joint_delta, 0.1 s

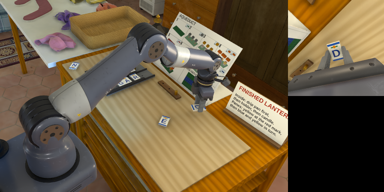R joints 10 69 43 0 68 24, 678 -109 74, -1 -1 -100, -55 -83 1, 34. Torso joints 539. Base. Camera -166 -581 878, 56 53 -64, 72 -69 6

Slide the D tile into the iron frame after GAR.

R454493515502493353466 B500500500
